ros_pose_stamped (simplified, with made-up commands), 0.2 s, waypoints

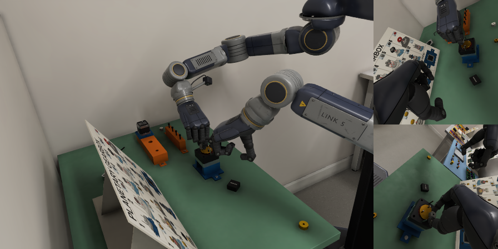R 490 -261 102, 0 5 -100, 0 100 5, 3, tips 15 34 124, 16 59 126, 7 44 68, -10 41 61, -21 41 54. L 509 -59 171, 0 0 -100, -57 82 0, 27, tips 16 -18 107, 16 -76 108, 6 -44 74, -10 -40 66, -22 -39 60. Base. Camera 846 462 607, -35 -81 -47, -90 44 -9
right_pose: {position: {x: 0.4901, y: -0.2613, z: 0.1017}, orientation: {x: -0.002, y: -1.000, z: -0.026, w: 0.002}}
right_gripper: {position: 0.0028}
right_thumb: {thumb_x: 0.0153, thumb_y: 0.0337, thumb_z: 0.1241}
right_index: {index_x: 0.0159, index_y: 0.0590, index_z: 0.1260}
right_middle: {middle_x: 0.0066, middle_y: 0.0439, middle_z: 0.0678}
right_ring: {ring_x: -0.0102, ring_y: 0.0407, ring_z: 0.0605}
right_little: {little_x: -0.0214, little_y: 0.0407, little_z: 0.0542}
left_pose: {position: {x: 0.5088, y: -0.0593, z: 0.1710}, orientation: {x: -0.300, y: 0.954, z: -0.001, w: 0.001}}
left_gripper: {position: 0.0270}
left_thumb: {thumb_x: 0.0159, thumb_y: -0.0177, thumb_z: 0.1067}
left_index: {index_x: 0.0163, index_y: -0.0756, index_z: 0.1078}
left_middle: {middle_x: 0.0063, middle_y: -0.0438, middle_z: 0.0739}
left_ring: {ring_x: -0.0101, ring_y: -0.0400, ring_z: 0.0659}
left_little: {little_x: -0.0217, little_y: -0.0387, little_z: 0.0597}
base: {forward: 0.0000, left: 0.0000, turn_left: 0.000}

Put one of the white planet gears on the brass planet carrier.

right_pose: {position: {x: 0.4903, y: -0.2616, z: 0.0968}, orientation: {x: -0.002, y: -1.000, z: -0.026, w: 0.002}}
right_gripper: {position: 0.0001}
right_thumb: {thumb_x: 0.0153, thumb_y: 0.0387, thumb_z: 0.1231}
right_index: {index_x: 0.0169, index_y: 0.0520, index_z: 0.1240}
right_middle: {middle_x: 0.0065, middle_y: 0.0439, middle_z: 0.0677}
right_ring: {ring_x: -0.0102, ring_y: 0.0417, ring_z: 0.0595}
right_little: {little_x: -0.0209, little_y: 0.0407, little_z: 0.0539}
left_pose: {position: {x: 0.5088, y: -0.0594, z: 0.1710}, orientation: {x: -0.300, y: 0.954, z: -0.001, w: 0.001}}
left_gripper: {position: 0.0271}
left_thumb: {thumb_x: 0.0159, thumb_y: -0.0176, thumb_z: 0.1067}
left_middle: {middle_x: 0.0063, middle_y: -0.0438, middle_z: 0.0740}
left_ring: {ring_x: -0.0102, ring_y: -0.0401, ring_z: 0.0657}
left_little: {little_x: -0.0214, little_y: -0.0387, little_z: 0.0598}
